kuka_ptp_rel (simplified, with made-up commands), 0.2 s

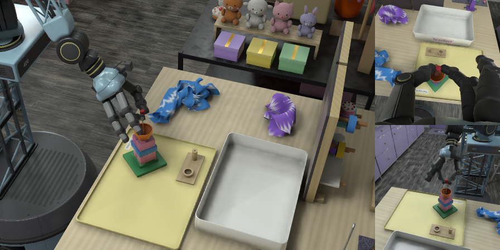R joints 54 19 28 135 133 16 -72, 641 -215 1001, 69 0 -72, 1 -100 2, 8, tips 0 -15 175, 30 98 175, 0 16 178, -30 99 175. Torso joints 482. Base. Camera 1040 -1297 2029, -17 71 -69, 97 25 2

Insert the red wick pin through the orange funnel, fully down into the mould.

PTP_REL {A1 -2.79, A2 1.57, A3 -3.25, A4 0.25, A5 2.92, A6 1.93, A7 -3.37}
GRIP(0.0)
